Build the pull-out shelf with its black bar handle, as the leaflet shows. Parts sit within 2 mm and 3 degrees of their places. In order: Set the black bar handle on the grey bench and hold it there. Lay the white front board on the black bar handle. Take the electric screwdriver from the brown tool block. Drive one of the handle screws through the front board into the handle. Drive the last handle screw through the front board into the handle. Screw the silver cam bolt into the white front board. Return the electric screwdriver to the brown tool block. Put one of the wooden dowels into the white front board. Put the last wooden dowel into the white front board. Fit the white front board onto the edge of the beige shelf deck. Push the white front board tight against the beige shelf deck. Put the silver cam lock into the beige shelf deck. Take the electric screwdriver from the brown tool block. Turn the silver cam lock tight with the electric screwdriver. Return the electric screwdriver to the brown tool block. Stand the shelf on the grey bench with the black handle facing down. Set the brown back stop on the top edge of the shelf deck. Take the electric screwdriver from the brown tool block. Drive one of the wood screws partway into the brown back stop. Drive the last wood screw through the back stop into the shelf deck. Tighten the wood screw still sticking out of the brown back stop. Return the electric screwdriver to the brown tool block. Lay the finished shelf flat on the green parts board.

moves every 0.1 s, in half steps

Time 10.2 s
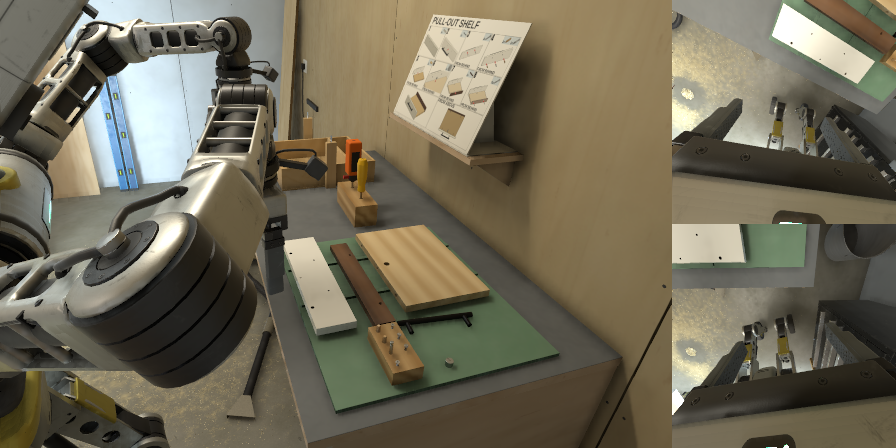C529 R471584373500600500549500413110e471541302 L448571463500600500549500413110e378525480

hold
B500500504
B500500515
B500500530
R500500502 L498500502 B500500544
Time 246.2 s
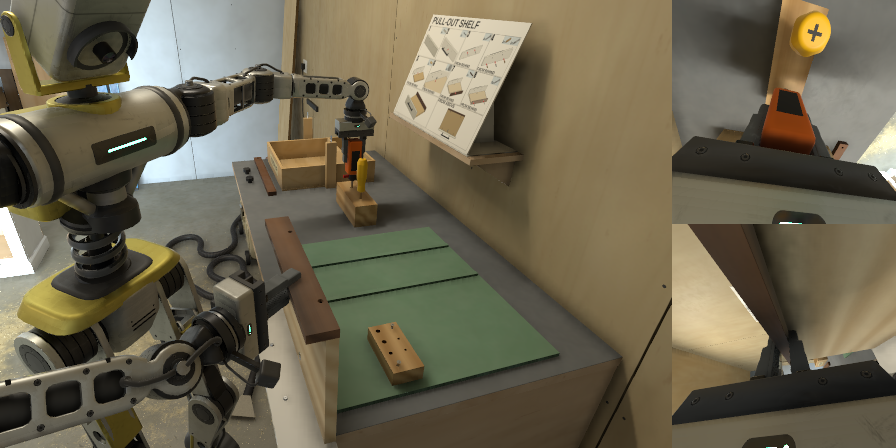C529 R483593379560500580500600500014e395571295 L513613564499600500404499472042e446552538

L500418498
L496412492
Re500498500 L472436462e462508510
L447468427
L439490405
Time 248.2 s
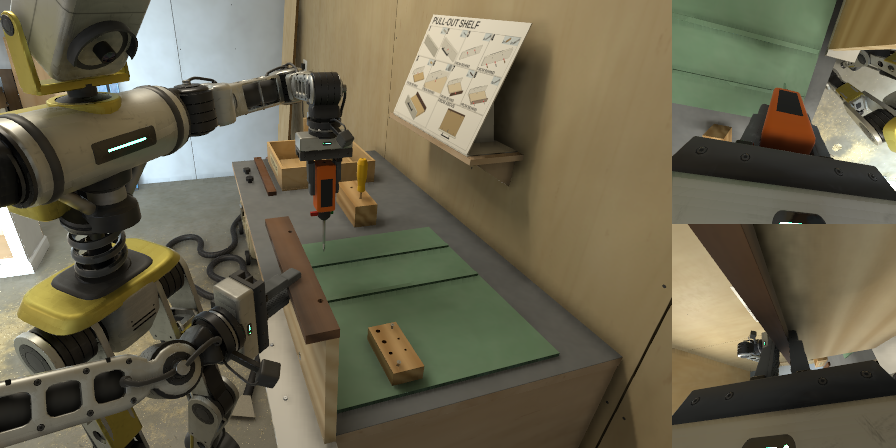C529 R483593379560500580500600500014e395571295 L493594457500600500404500472042e471550524

L539500380500498500500e597486401
L539498382e583484393
L539500382
L543498382
L543500382
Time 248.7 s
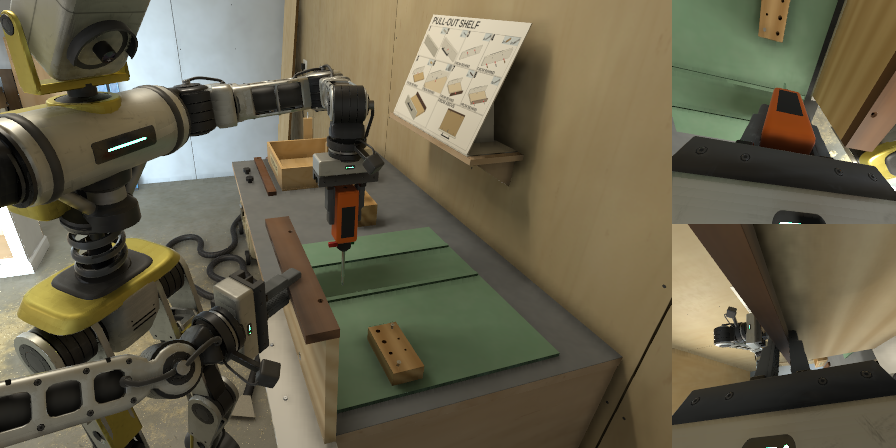C529 R483593379560500580500600500014e395571295 L503594424500600501404500471042e493546495

L543500382
L547500383
L553500387
L563504401
L569504419e493496404
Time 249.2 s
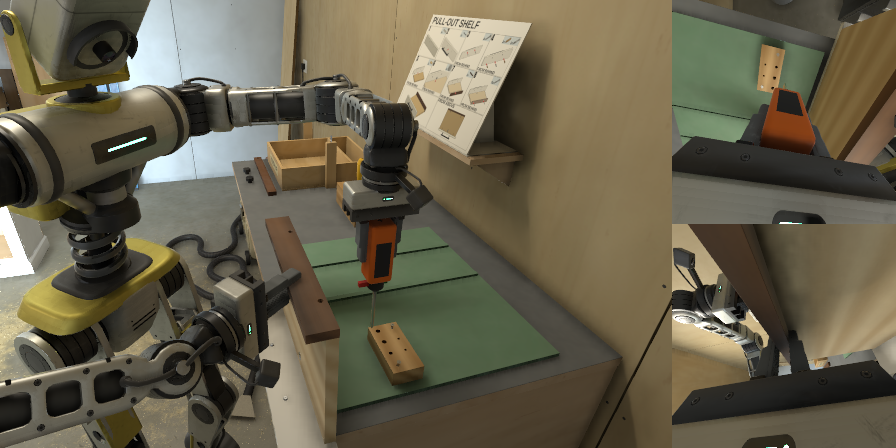C529 R483593379560500580500600500014e395571295 L517594394500600501404500471042e498546463

L559504441e489494424
L542502462
L524502482
hold
L502498500
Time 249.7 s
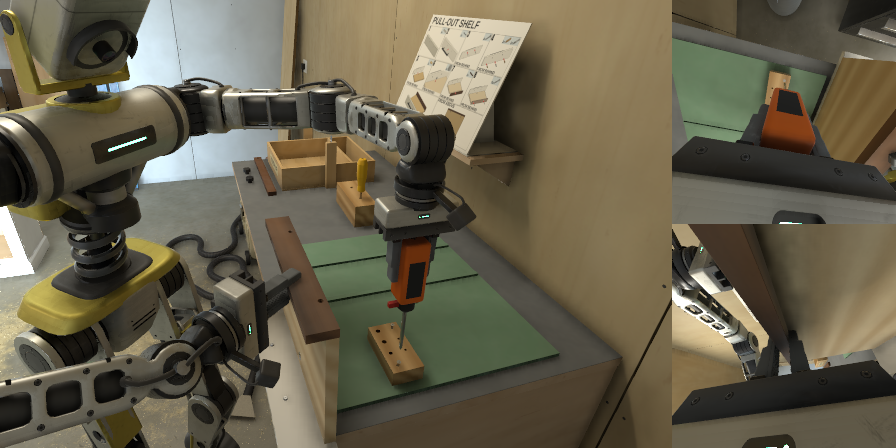C529 R483593379560500580500600500014e395571295 L526595384500600500404500471042e496546450

hold
hold
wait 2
L500518500
L502538502
L502538502
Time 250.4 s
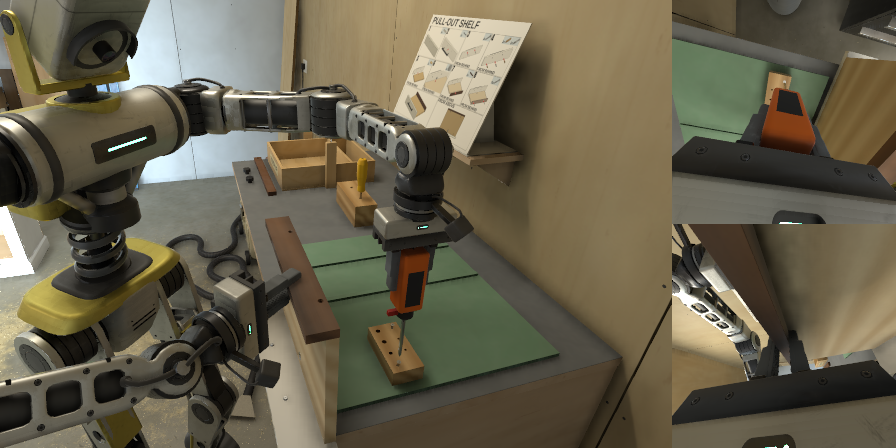C529 R483593379560500580500600500014e395571295 L527600385500600500404500471042e497548450

L500522500
L500512500
L500506500
L500504500
L500506500
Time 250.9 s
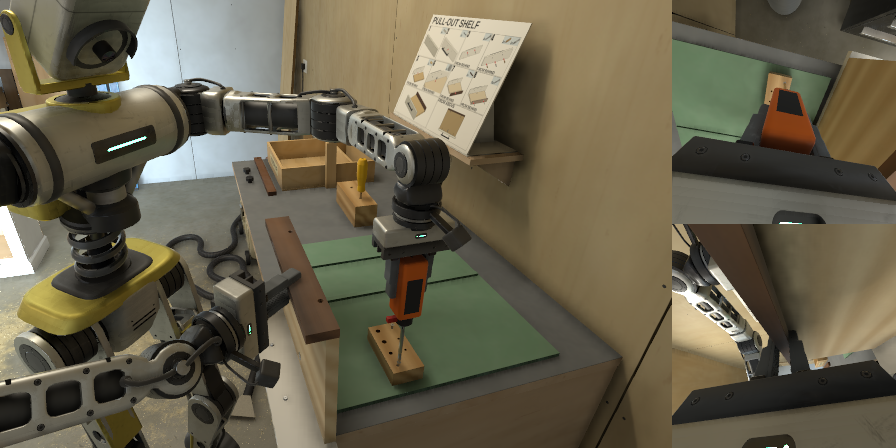C529 R483593379560500580500600500014e395571295 L526603385501600500404501471042e497550450

hold
hold
hold
L500504500
hold
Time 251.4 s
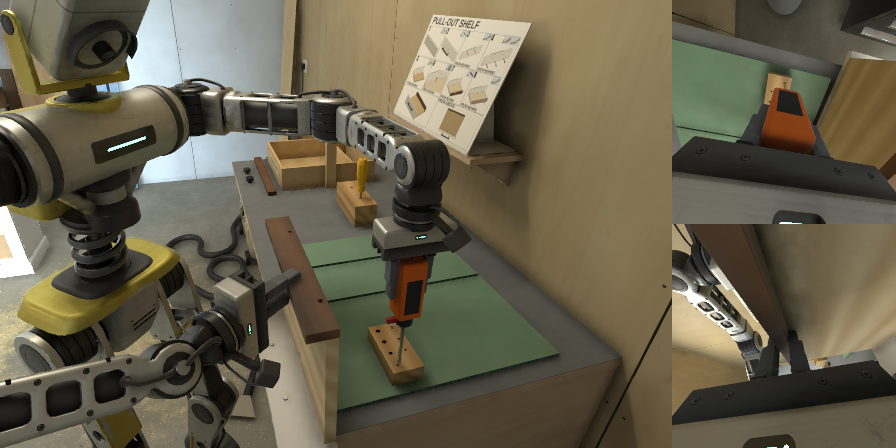C529 R483593379560500580500600500014e395571295 L527603385500600500404500471042e497550450

hold
hold
L500484500
L500464500
L500452500
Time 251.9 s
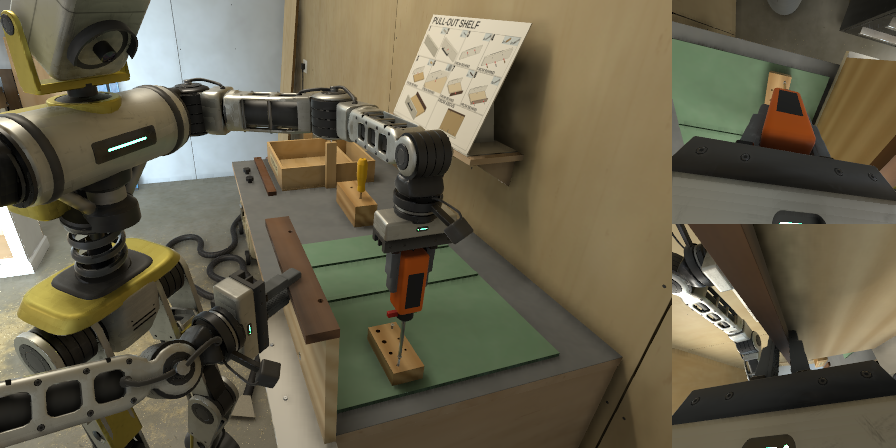C529 R483593379560500580500600500014e395571295 L527600385500600500404500471042e497549450

L498452508
L492452530500502500500e504474534
L487450556e507470564
L481442580500504500500
L475434592500506502500
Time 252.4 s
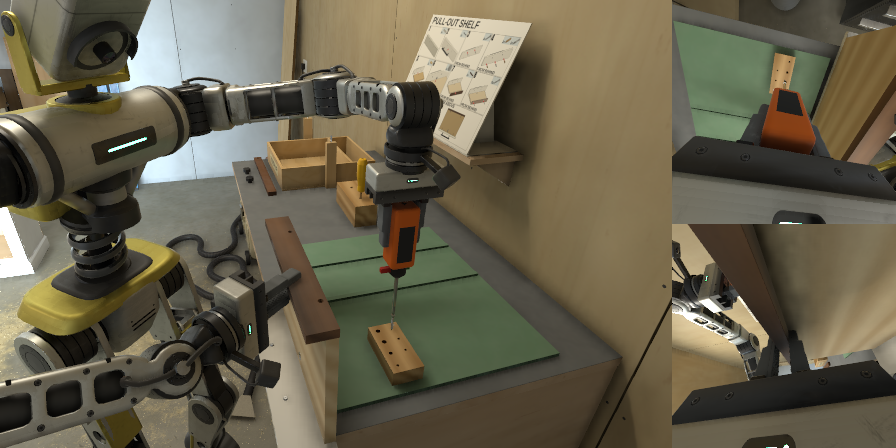C529 R483593379560500580500600500014e395571295 L523585399501600500404501473042e498542463

L469432586500508502500
L465436572500506500500
L465444552500504500500e489474552
L464450538500504502500e484462542
L456448530500506502500e482458534
